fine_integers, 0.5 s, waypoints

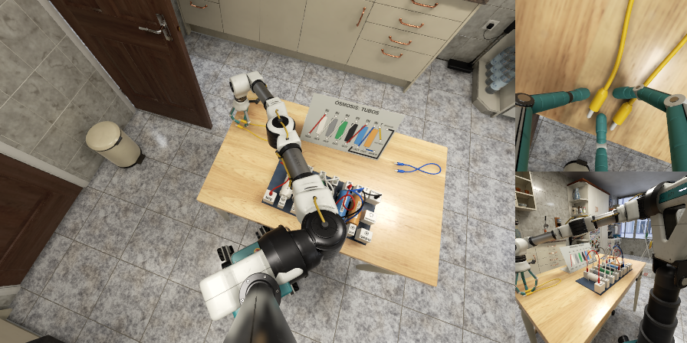R 734 -274 12, 0 0 -100, -62 79 0, 36, tips 0 -24 199, 21 12 199, -21 12 199. Base. Camera 47 -32 1123, 32 -16 -93, -44 -90 0
73359,-27450,1164,10281,-29680,-79,3569,0,-2409,19941,2132,1228,19932,-2063,1233,19944,0,0,0

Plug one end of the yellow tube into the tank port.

73393,-27472,973,10293,-29681,-39,2568,0,-1903,19937,1756,1036,19924,-1634,939,19933,-5,9,1
